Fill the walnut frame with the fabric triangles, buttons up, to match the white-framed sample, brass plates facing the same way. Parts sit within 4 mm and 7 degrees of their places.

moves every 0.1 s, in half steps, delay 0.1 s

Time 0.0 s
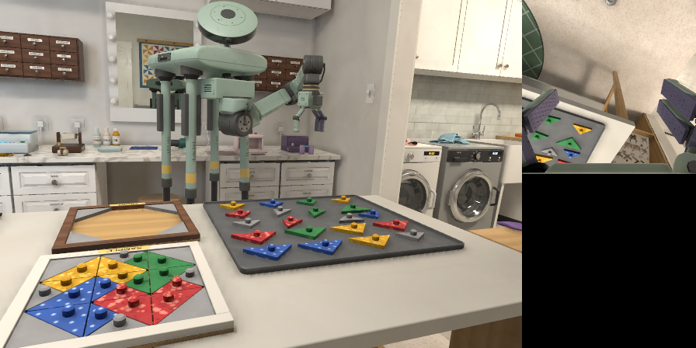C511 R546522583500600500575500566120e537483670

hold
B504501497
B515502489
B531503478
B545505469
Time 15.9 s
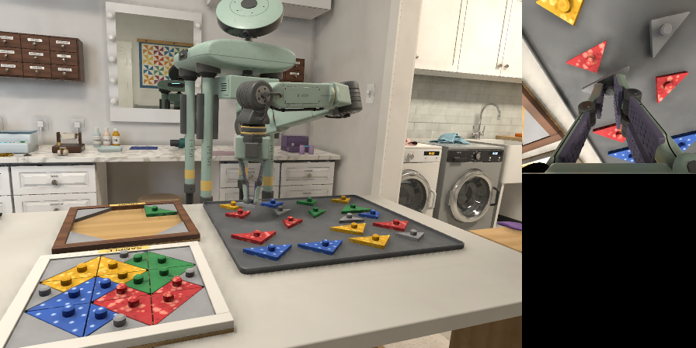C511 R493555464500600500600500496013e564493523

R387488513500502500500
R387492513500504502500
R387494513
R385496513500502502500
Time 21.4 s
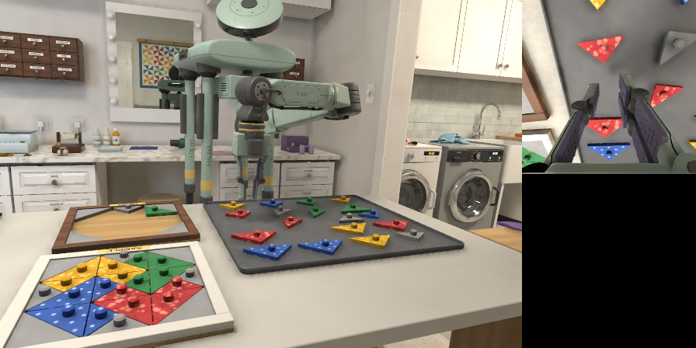C511 R501553461500600500596500528026e566495526

R607504484500486500500
R611504484500486500500
R609504484500486500500
R609506484500486498500
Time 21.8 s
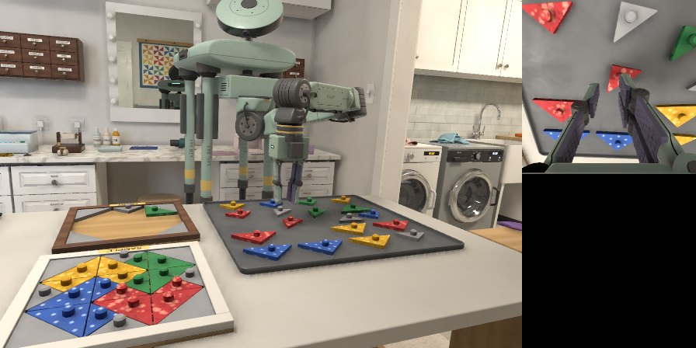C511 R520554458499600500593501536026e571496533

R609508484500486498500
R607510484500486498500e510496525
R601514484500486498500e506490520
R591516485500486498500e505500512
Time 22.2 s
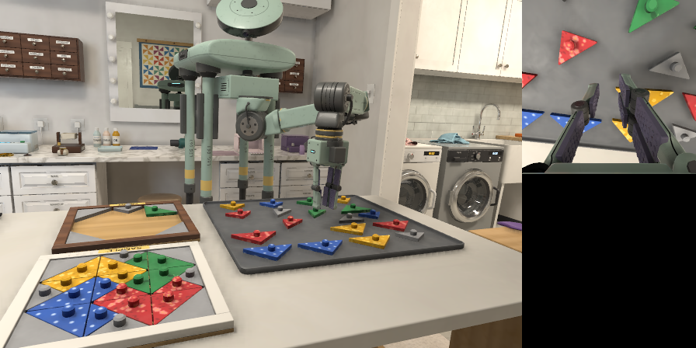C511 R543556454499600500589501546026e575498539

R569518489500488500500
R550522493500490500500
R524514496500494498500
hold
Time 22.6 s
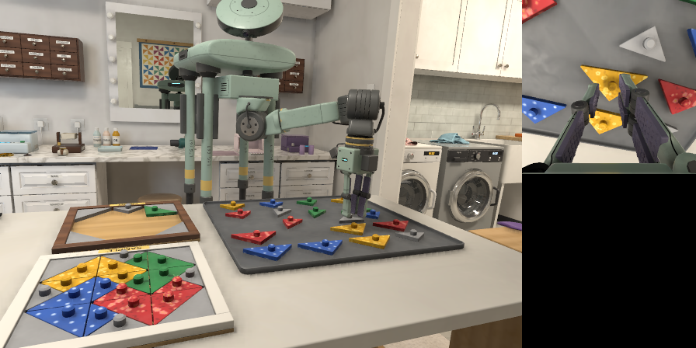C511 R558559452499600500585501553026e576499541

R500500500
hold
hold
hold
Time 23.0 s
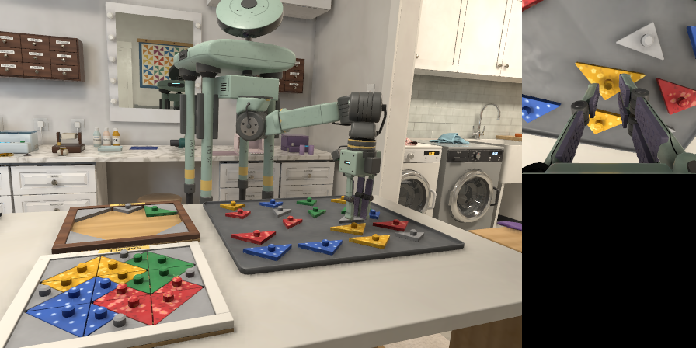C511 R559560452500600500584500554026e576499541

R500514498
R500528498
R500530498
R500518500
hold
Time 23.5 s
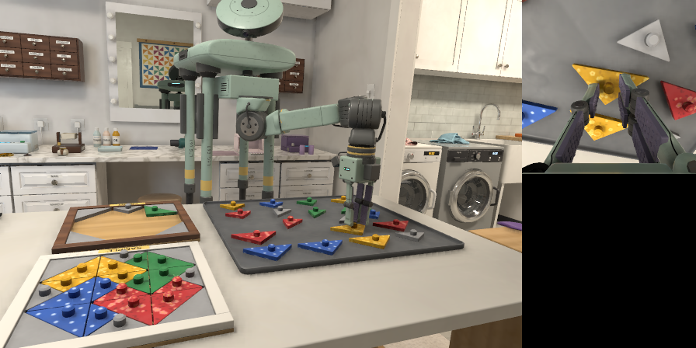C511 R559565452500600500584500554026e576502540

hold
hold
R500500500500500500474
hold
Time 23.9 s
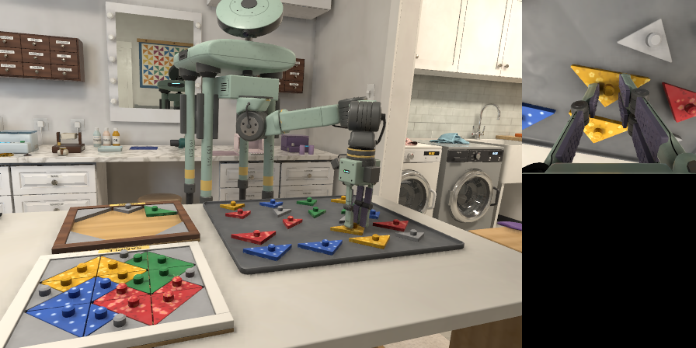C511 R559565452500600500584500554024e576502541

hold
hold
hold
hold
